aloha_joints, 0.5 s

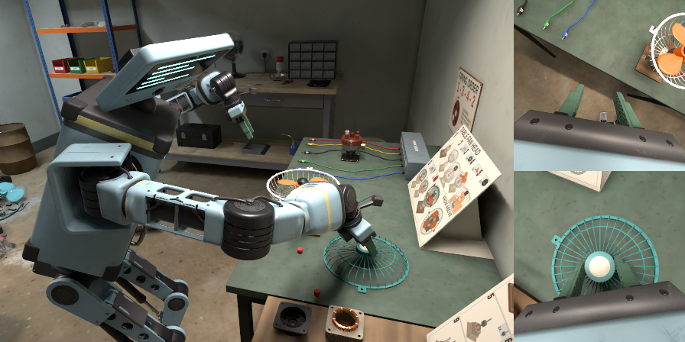R joints 114 34 -99 76 -108 52 35, 702 -203 851, 49 13 -86, 27 -96 1, 53. L joints 114 70 -61 135 -94 95 55, 432 286 1042, 42 -6 -91, -15 -99 0, 55. Torso joints 391. Base. Camera 328 -951 1467, 9 90 -43, 99 -12 -4
[1.985, 1.215, -1.068, 2.354, -1.649, 1.651, 0.954, 0.50, 1.988, 0.586, -1.734, 1.323, -1.883, 0.904, 0.604, 0.48, 0.391, 0.000, 0.000, 0.000]

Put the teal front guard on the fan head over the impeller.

[1.984, 1.215, -1.068, 2.354, -1.649, 1.651, 0.954, 0.50, 2.123, 0.610, -1.656, 1.351, -1.778, 1.068, 0.539, 0.39, 0.391, 0.000, 0.000, 0.000]
